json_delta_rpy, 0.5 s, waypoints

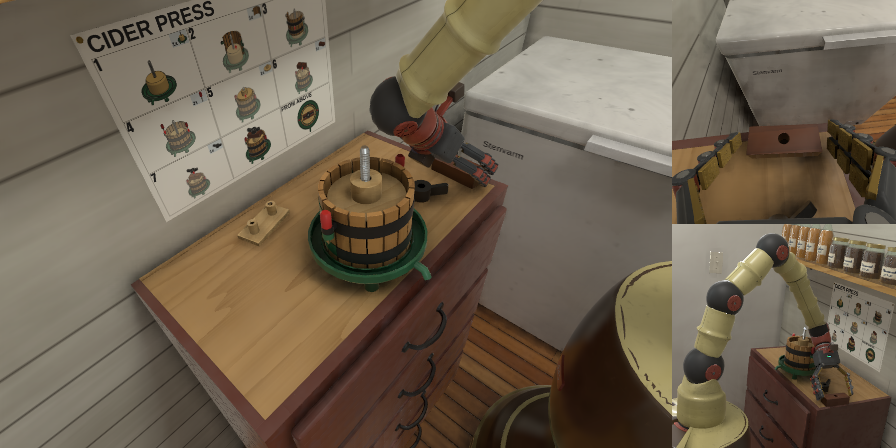R 458 -247 31, -30 -64 -71, -91 42 0, 121. Camera 405 435 493, 33 -65 -69, -92 -39 -7

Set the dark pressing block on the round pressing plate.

{"arm": {"position": {"x": 0.7, "y": 0.0, "z": -0.3}, "rotation": {"roll": 0.3, "pitch": 0.6, "yaw": 0.2}, "grip": 0.64}}
